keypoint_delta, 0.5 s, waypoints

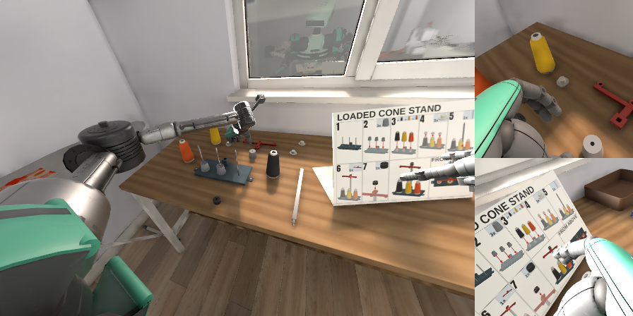R 357 246 233, -22 70 68, 95 -1 31, 96, tips 15 -12 123, 23 106 124, 6 106 125, -10 40 66, -21 39 60. L -11 363 589, 27 92 29, 71 1 -70, 47, tips 15 -16 124, 24 -78 125, 6 -78 125, -10 -41 66, -22 -39 59. Base. Head 33 28. Camera 484, -7 61 79, 99 11 0

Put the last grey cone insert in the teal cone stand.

R500500500t500500500i500500500m500500500r499500501l500499500 L512525508503499496499498504t500500500i500500500m500500500r500500500l501500500
